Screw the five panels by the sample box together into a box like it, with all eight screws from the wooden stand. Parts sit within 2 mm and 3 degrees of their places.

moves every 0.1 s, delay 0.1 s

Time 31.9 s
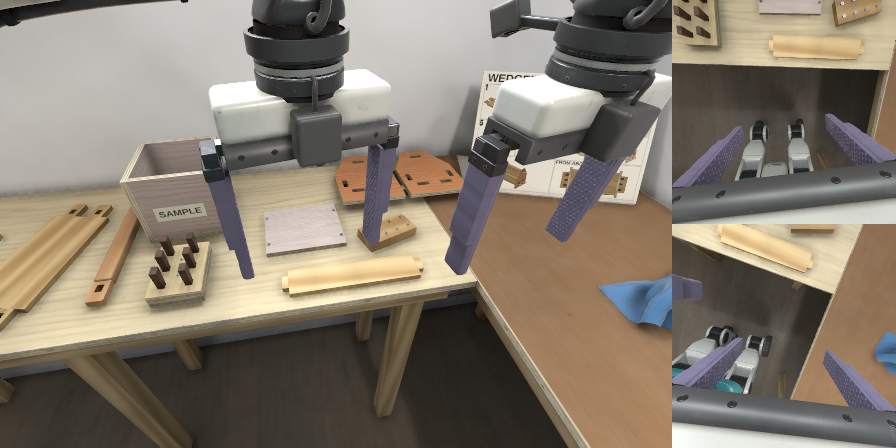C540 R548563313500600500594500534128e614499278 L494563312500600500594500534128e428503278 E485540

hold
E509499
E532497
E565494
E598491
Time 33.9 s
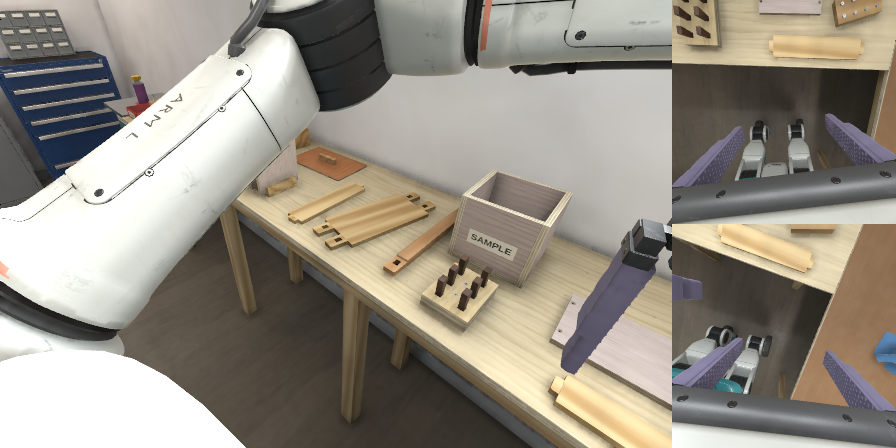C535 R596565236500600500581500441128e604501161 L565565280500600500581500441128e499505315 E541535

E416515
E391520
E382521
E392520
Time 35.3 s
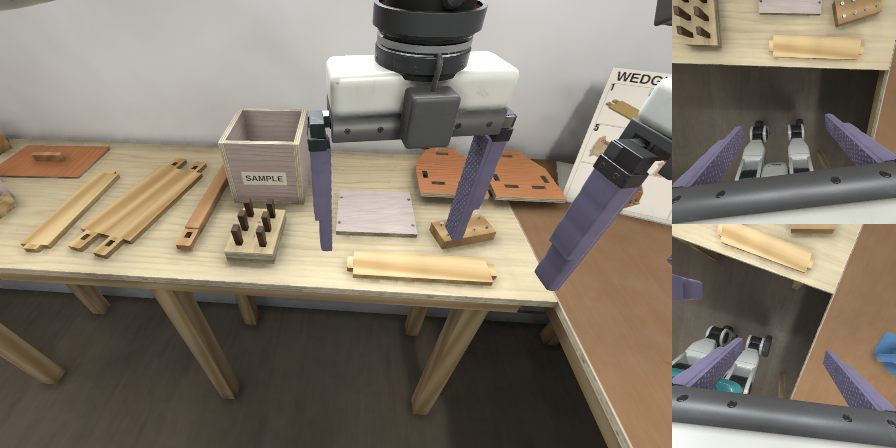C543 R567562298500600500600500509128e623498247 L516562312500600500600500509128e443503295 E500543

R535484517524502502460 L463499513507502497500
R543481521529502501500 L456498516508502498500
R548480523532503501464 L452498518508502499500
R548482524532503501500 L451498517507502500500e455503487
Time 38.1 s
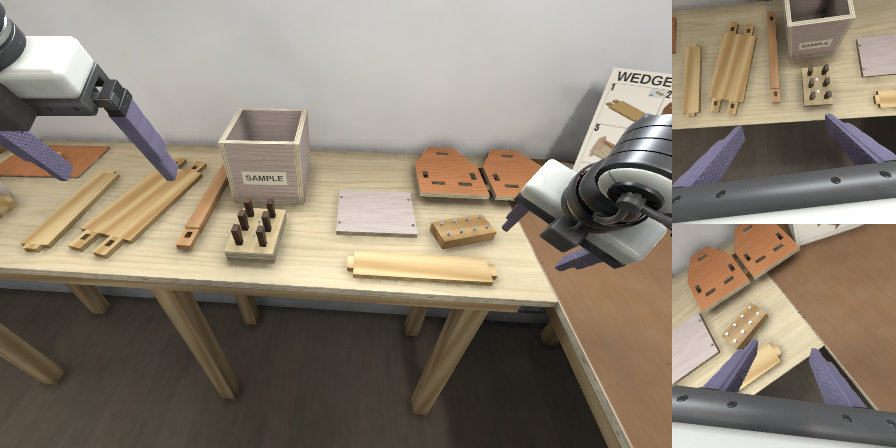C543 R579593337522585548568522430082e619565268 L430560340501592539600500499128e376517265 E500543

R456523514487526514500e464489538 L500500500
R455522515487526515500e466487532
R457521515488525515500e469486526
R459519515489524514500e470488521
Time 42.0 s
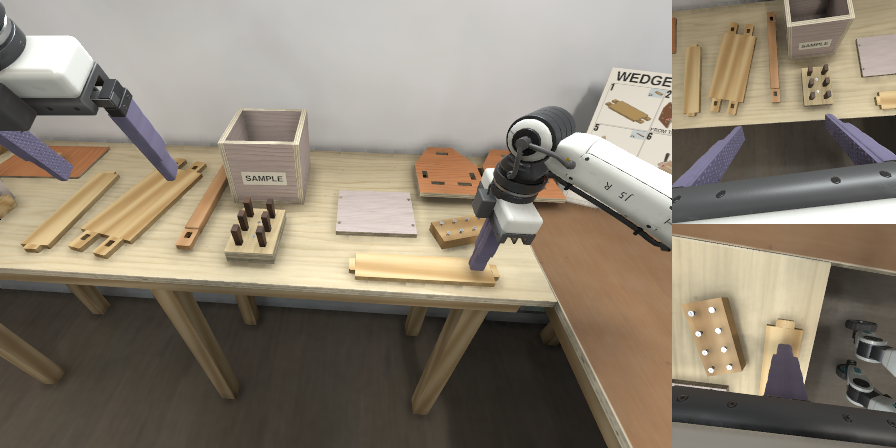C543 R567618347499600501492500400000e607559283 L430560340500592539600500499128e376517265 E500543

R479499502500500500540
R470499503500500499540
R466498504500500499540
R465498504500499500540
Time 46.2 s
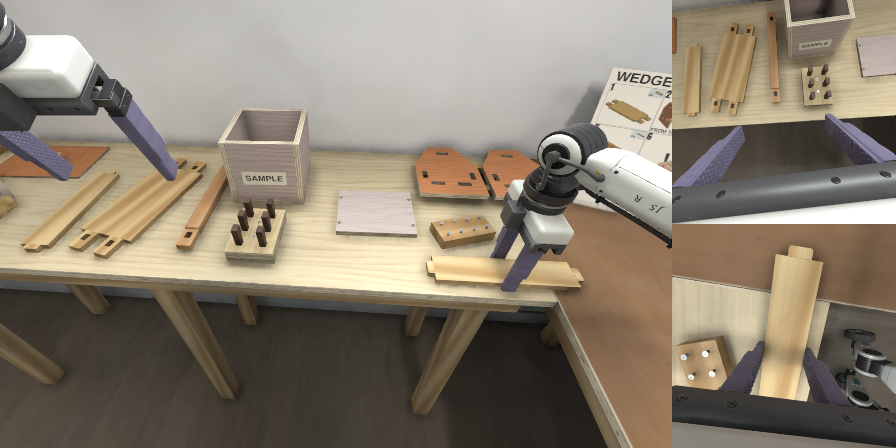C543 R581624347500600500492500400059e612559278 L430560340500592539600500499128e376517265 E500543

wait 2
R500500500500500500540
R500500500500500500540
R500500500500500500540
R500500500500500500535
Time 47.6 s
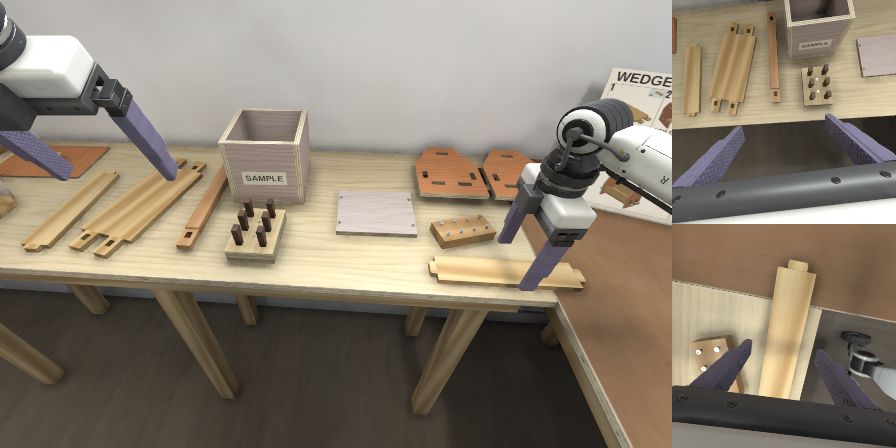C543 R585614346501600500497500400100e614556278 L430560340500592539600500499128e376517265 E500543

R542483488501481498500
R546487487501479498500
R547487487501479498500
R547487487501480498500
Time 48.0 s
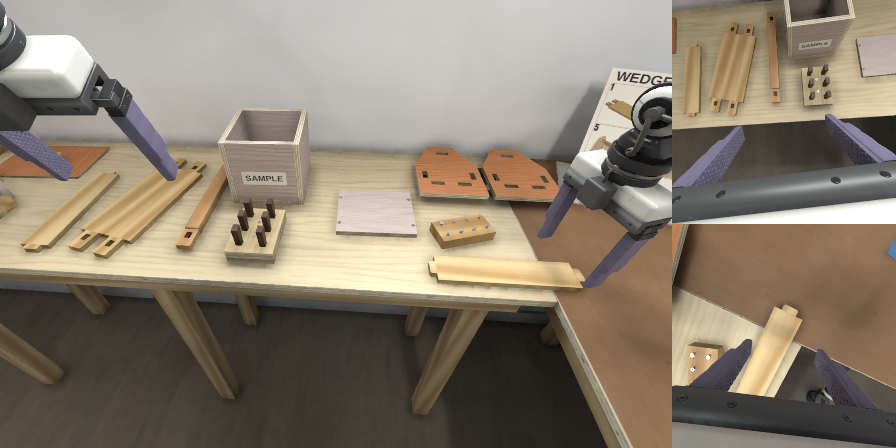C543 R603606341503600502525501403100e622550270 L430560340500592539600500499128e376517265 E500543

R546487487500480497500
R546487487500479497500
R545487487501479498500
R543488488501481498500
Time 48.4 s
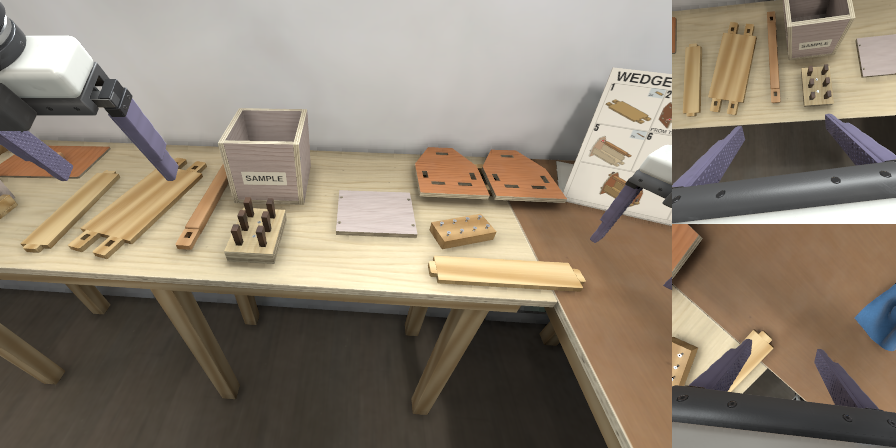C543 R624600334505600505554501416100e629546259 L430560340500592539600500499128e376517265 E500543

R539489489501483498500
R529492492500487498500
R519495495500491498500
R509497498
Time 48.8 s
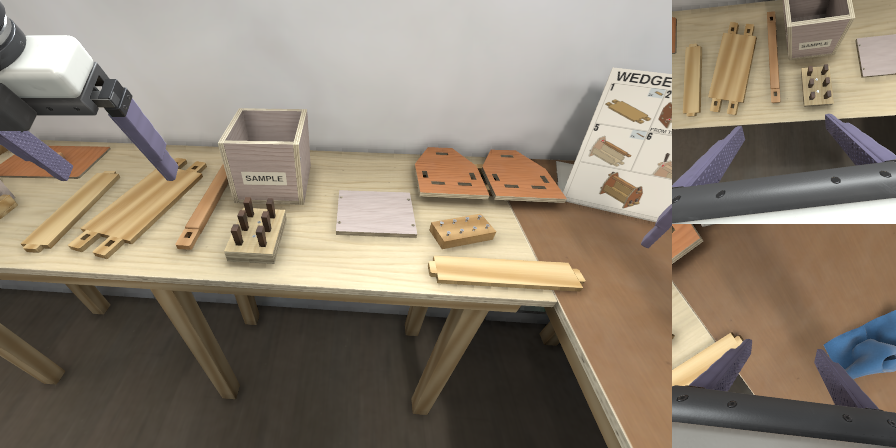C543 R638596330506600507572501431100e633543252 L430560340500592539600500499128e376517265 E500543

hold
hold
hold
B500500505
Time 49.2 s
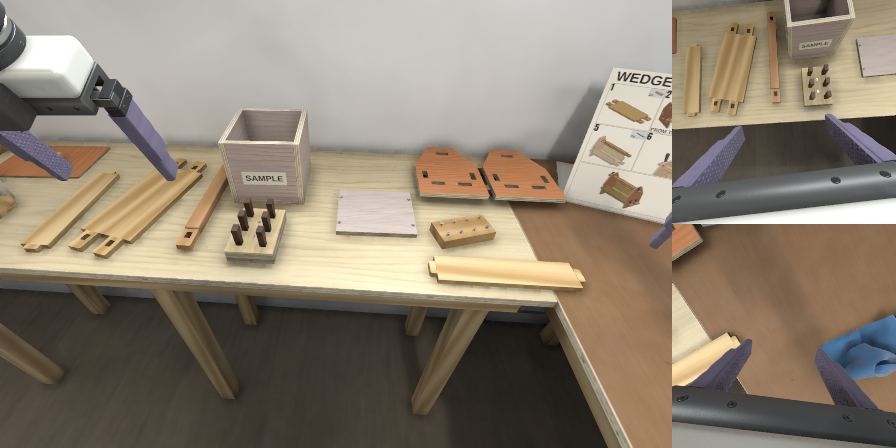C543 R640595330507600507573500432100e633543251 L430560340500592539600500499128e376517265 E500543

B500500519
R499500501500499500500 L499500500 B500500537
B500500548
L498500499 B500500547
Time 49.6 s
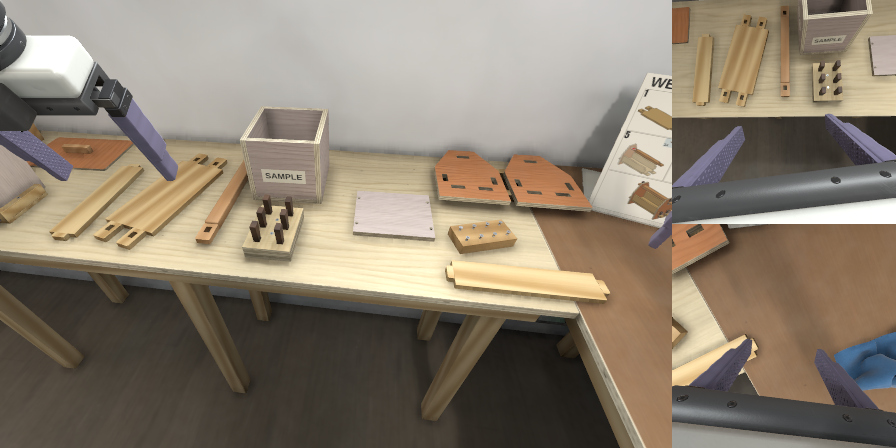C543 R640595330506600507574500433100e633543249 L430560340500592539600500499128e377517268 E500543

R500500500 L500500499 B500500535
B500500517
R501501499 L502500501 B502500509
R502500499 B507500517
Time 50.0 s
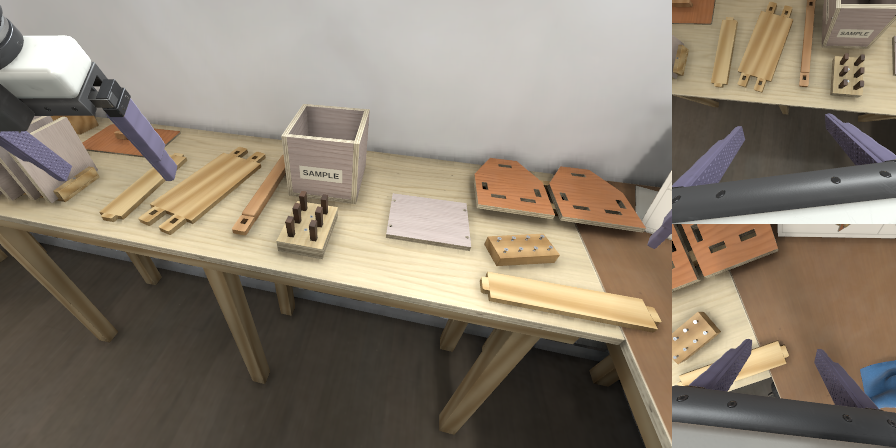C543 R640595330507600507574500433100e633543252 L430560340501592539600500499128e376517265 E500543

R500500501 B512500533
R498500502 L498501501 B516501547
L498501500 B519501557
R499500501 B522501565
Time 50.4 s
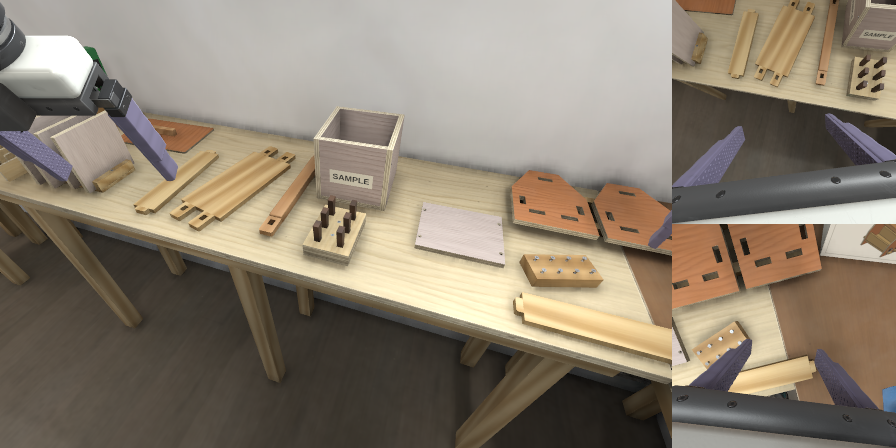C543 R640595330506600507574500433100e634543247 L430560340500592539600500499128e377517267 E500543

L499500500 B524501570
R499500501 B524502572
B523502569
B521502564
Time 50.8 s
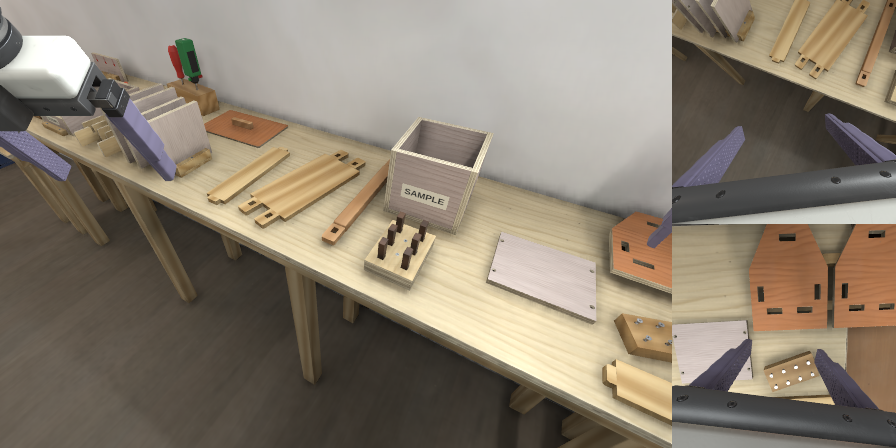C543 R639595330506600507574500433100e632543252 L430560340500592539600500499128e375517265 E500543

B519501556
R501500499 B515500545
L501500500 B511500532
R501500498 B506500518
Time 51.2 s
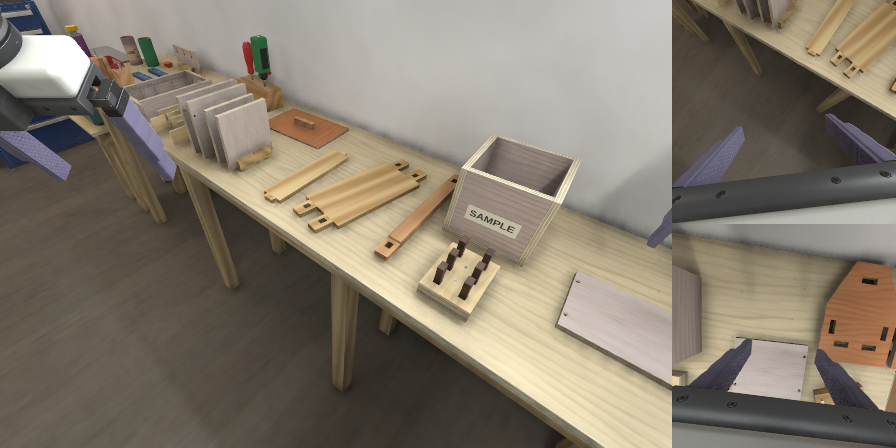C543 R640595330507600507574500433100e633543251 L430560340501592539600500499128e376517265 E500543

R501500498
L502499500
R501500499
hold
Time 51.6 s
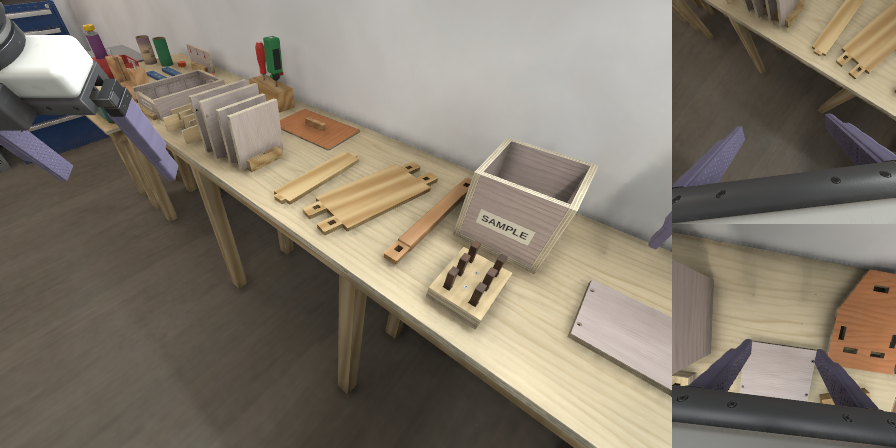C543 R640595330507600507574500433100e633543251 L430560340500592539600500499128e376517265 E500543

L499501500
hold
hold
hold
R500513501
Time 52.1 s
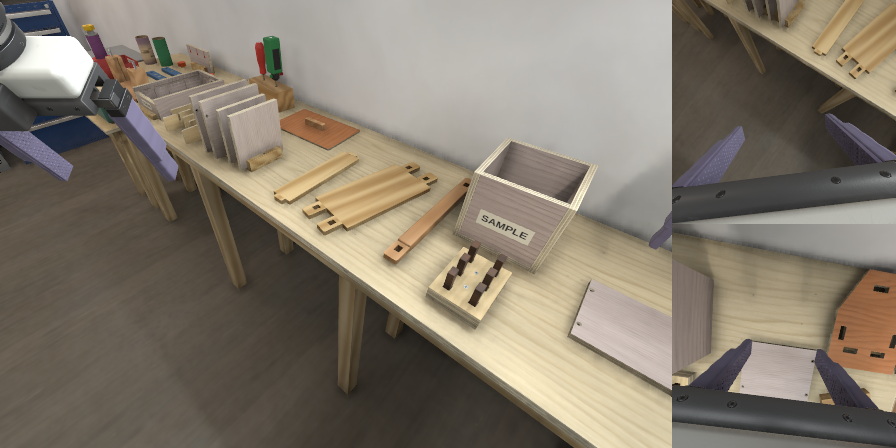C543 R640595330507600507574500433100e633543251 L430560340500592539600500499128e376517265 E500543

R500526501
R501535501
R501537502
R500531502
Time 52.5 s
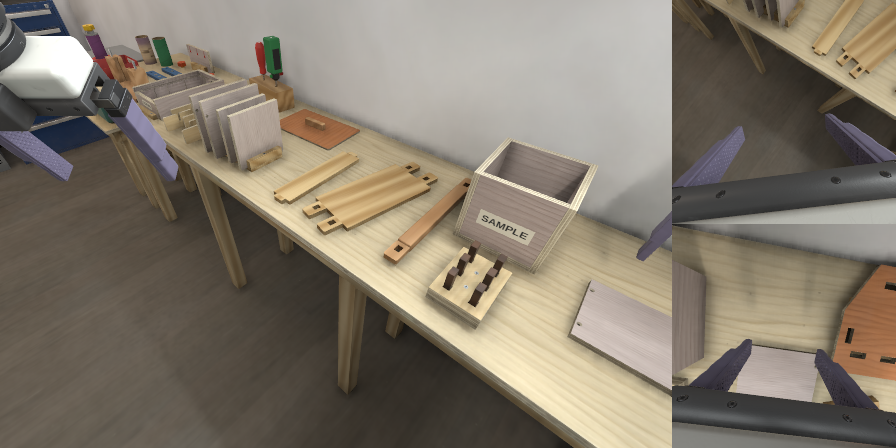C543 R640605330507600507574500433100e633545250 L430560340500592539600500499128e376517265 E500543

R500521501
R500510501
hold
R499500500
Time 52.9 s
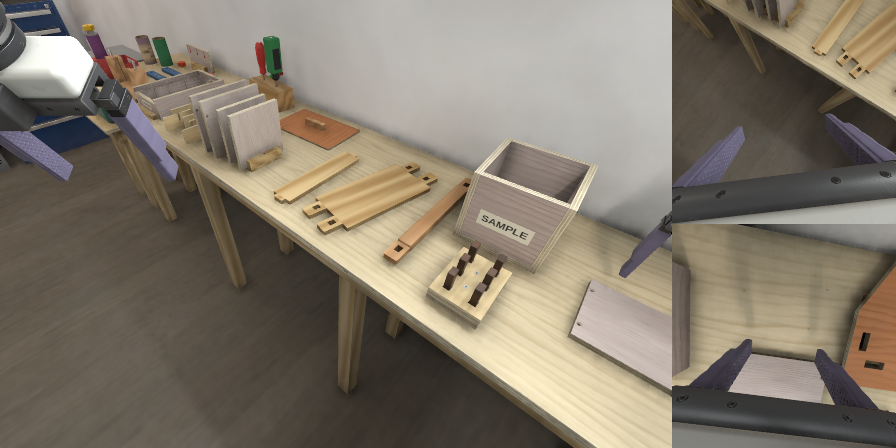C543 R640615331507600507574500433100e633548251 L430560340500592539600500499128e376517265 E500543

hold
hold
hold
R501510500
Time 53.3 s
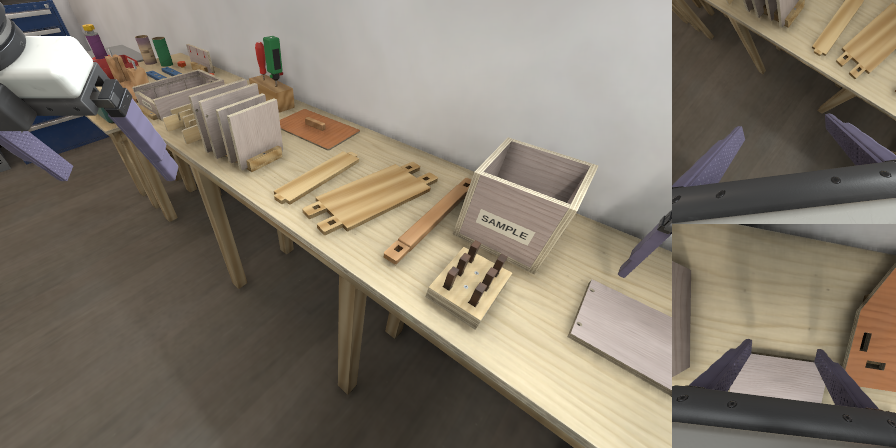C543 R640615331507600507574500433100e633548251 L430560340500592539600500499128e376517265 E500543

R501519500
R500520500
R499516498500501499500
R496509494500502499500
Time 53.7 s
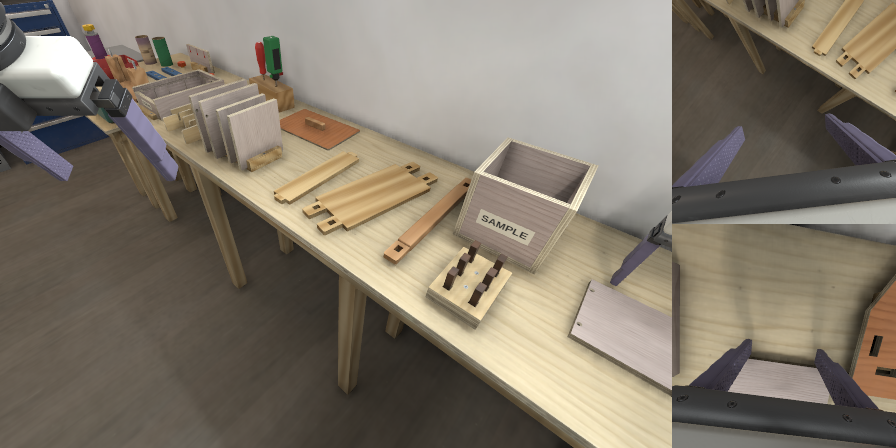C543 R640622331507600507574500433100e632549251 L430560340500592539600500499128e376517265 E500543

R494503490500504500500
R492500485500508501500
R491500480500512501500
R490500478500513500500
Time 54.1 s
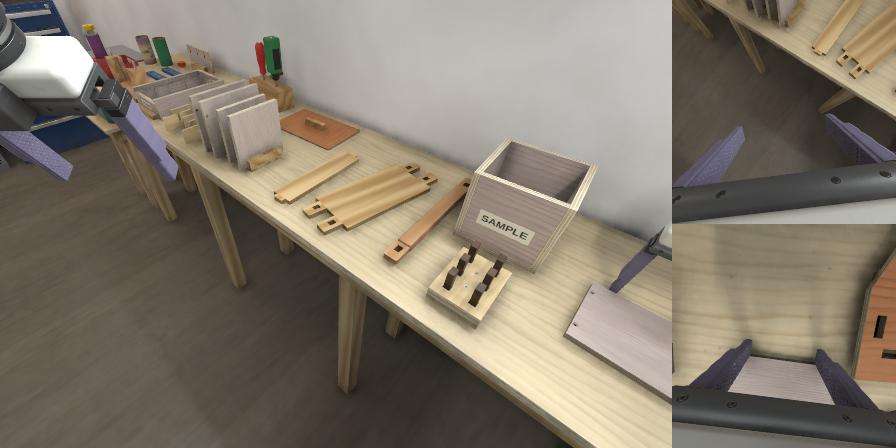C543 R637623325508599507567500426100e634549247 L430560340500592539600500499128e376517265 E500543

R488500479500512500500
R486501480499511501500
R484500482499509501500
R482500484500507500500
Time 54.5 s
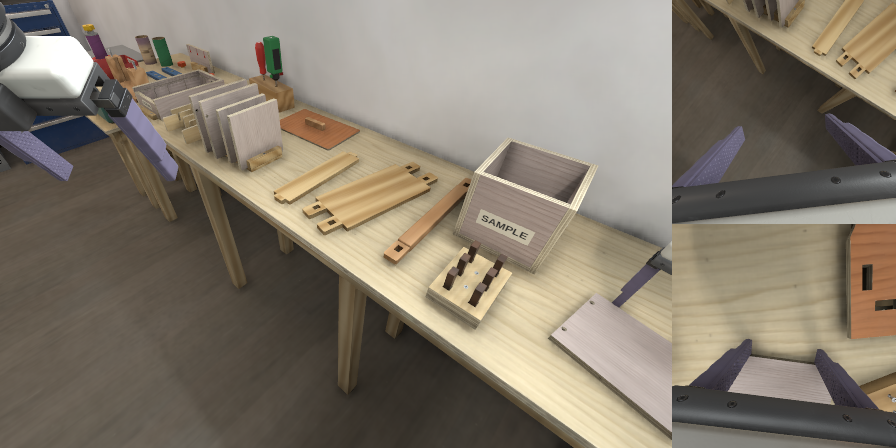C543 R632623316509599505553500415100e636546240 L430560340500592539600500499128e376517265 E500543

R481500485500505500500
R481500486499503501500
R480501487
R479501489
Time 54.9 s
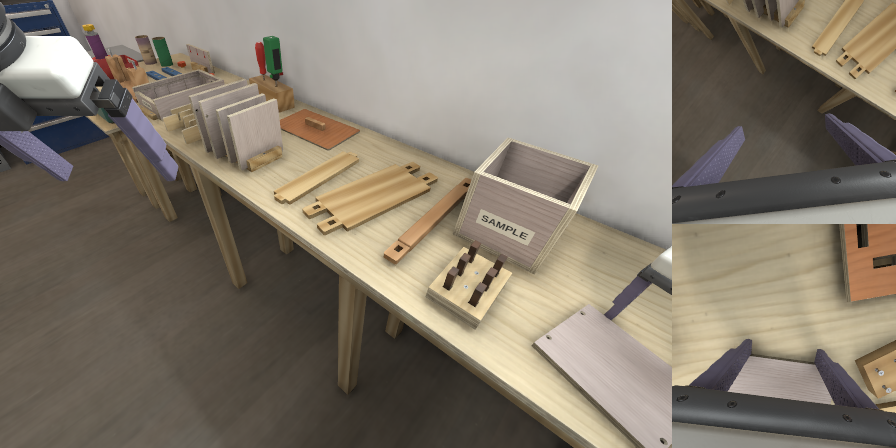C543 R623623310509599505547500412100e637544236 L430560340500592539600500499128e376517265 E500543

R478500490500498501500
R478500491500496500500
R477500491500494500500
R477500492500492501500
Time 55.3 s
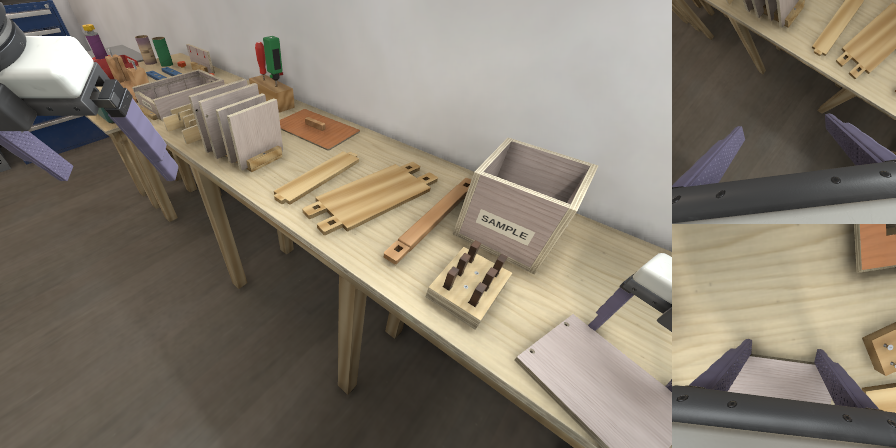C543 R614623306510599505551500414100e637543235 L430560340500592539600500499128e376517265 E500543

R477500493499491501500
R477500493499489500500
R477501494500488500500
R480501494500488500500
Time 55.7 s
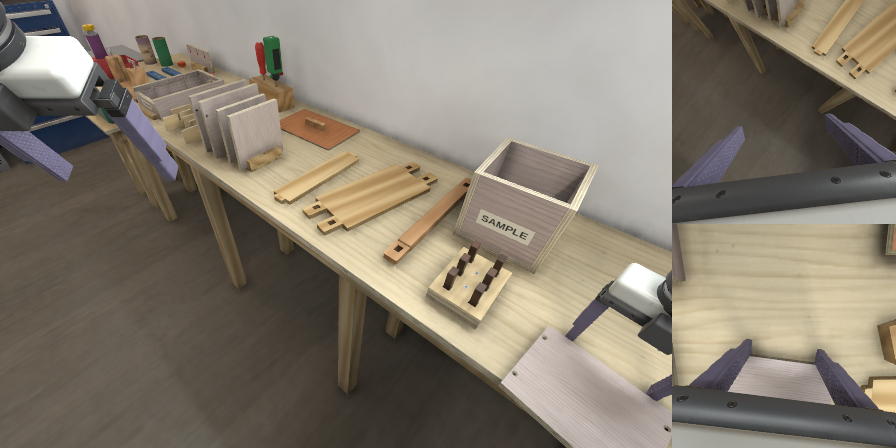C543 R604623303509599506563499423100e637544235 L430560340500592539600500499128e376517265 E500543

R483500495500490501500
R490500497500494501500
hold
hold
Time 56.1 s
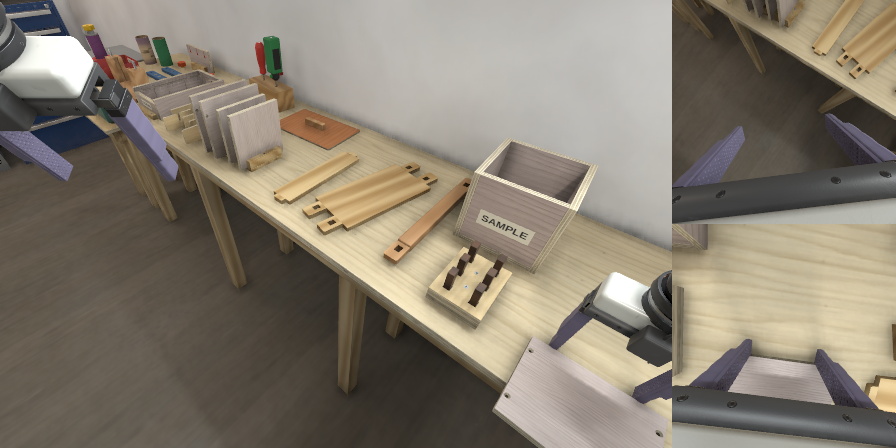C543 R598623301507599508572500431100e637545236 L430560340500592539600500499128e376517265 E500543

hold
hold
R502487503500500500475
R504472507
R500461513504500502500
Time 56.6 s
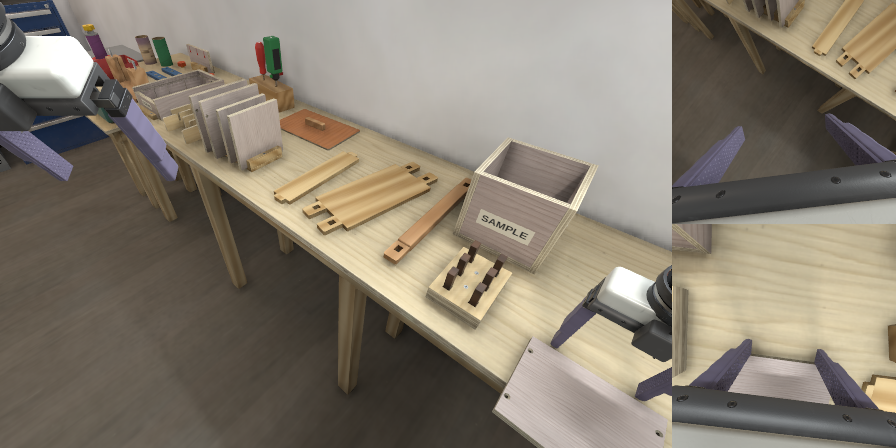C543 R598621302507599507572500431100e637544236 L430560340500592539600500499128e376517265 E500543

R495454520509501505500
R491452526512502507500
R488453531514502509500
R487453533516502510500
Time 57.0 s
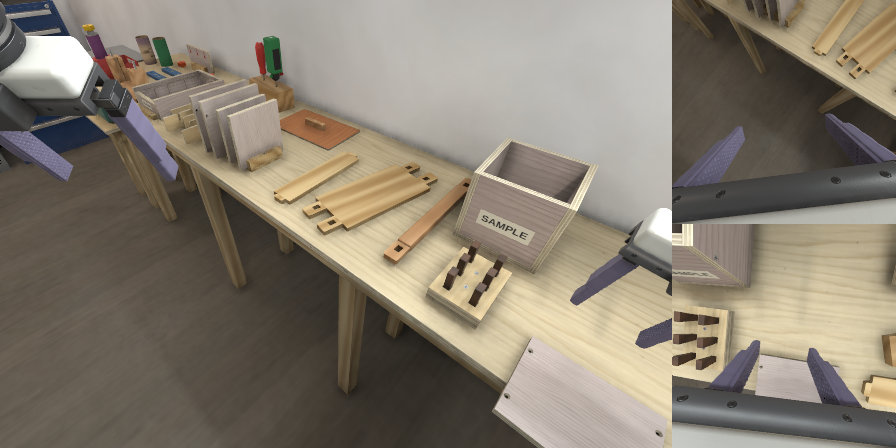C543 R596599312499598522570516431075e637541235 L430560340500592539600500499128e376517265 E500543

R487453533516502509500
R487453532516502509500
R487452533516502510500
R488452533516502509500
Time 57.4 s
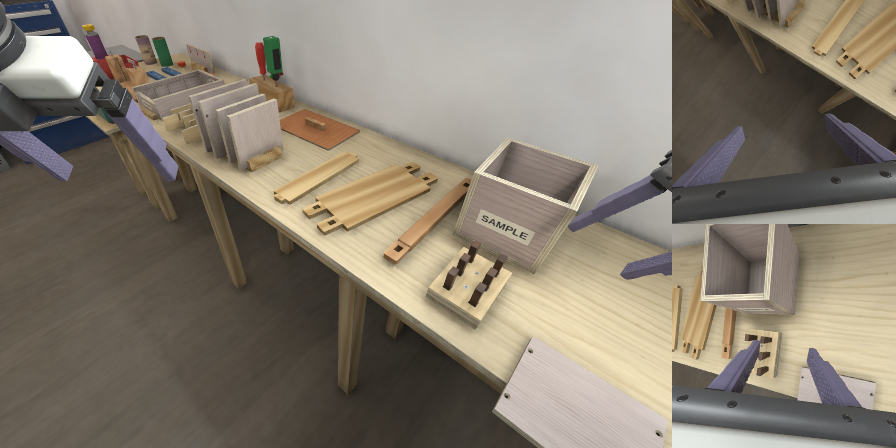C543 R591581324489590542565539435075e637539235 L430560340500592539600500499128e376517265 E500543

R487452532516502509500
R488450531516502510500e500497506
R489449529516501510500e500497506
R490448527516501510500e500498506
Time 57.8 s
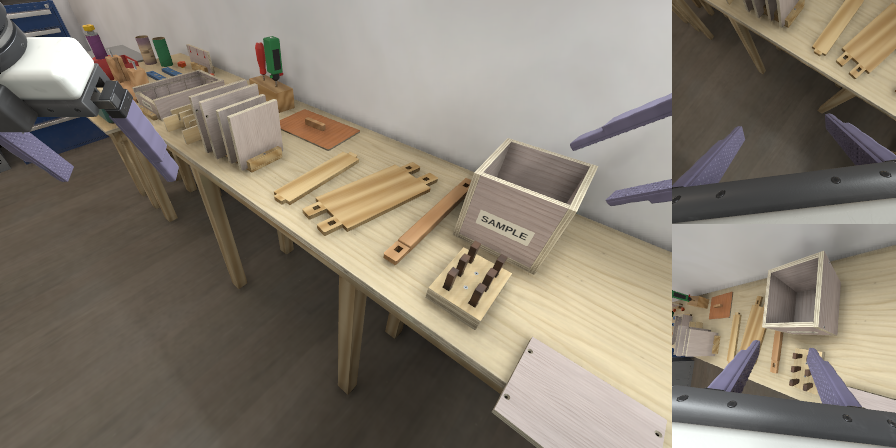C543 R585557340477573565555565447075e637539238 L430561340500592539600500499128e376517265 E500543

R490447525517501510500
R491444522517501511500
R493443518517501511500
R494442514517501511500
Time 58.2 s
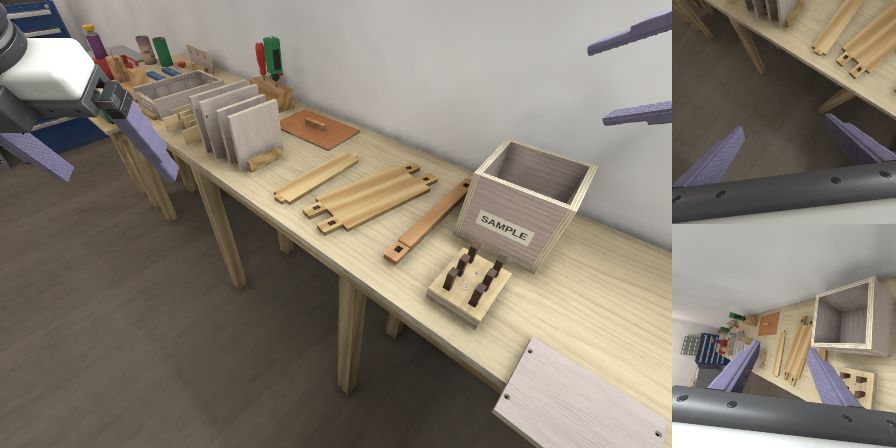C543 R581532351468550581542584465075e636539242 L430561340500592539600500499128e376517265 E500543

R495441511518500512500
R497440507518499512500
R499440503517499512500
R500440499517499512500
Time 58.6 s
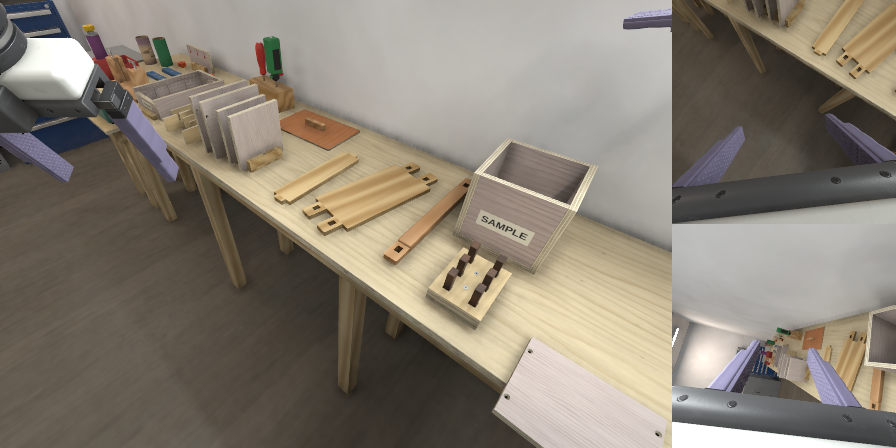C543 R579510355463525589529595486075e636538243 L430561340500592539600500499128e376517265 E500543

R501440496517498512500e501497500
R502441492516497512500e500497500
R503441488516497512500e499498501
R504442485515497512500e498499502
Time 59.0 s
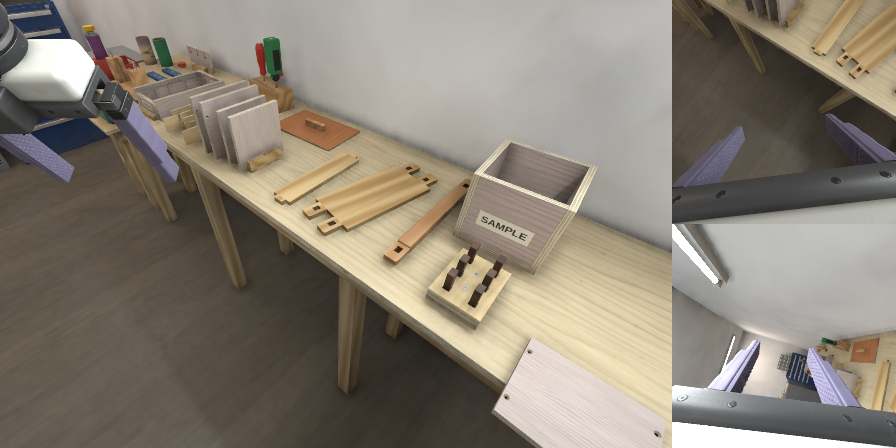C543 R580483353458495591511599511075e635538244 L430561340500592539600500499128e376517265 E500543

R506443482515497511500e499498503
R508444479515497511500
R508445477515496511500
R509447475515496511500
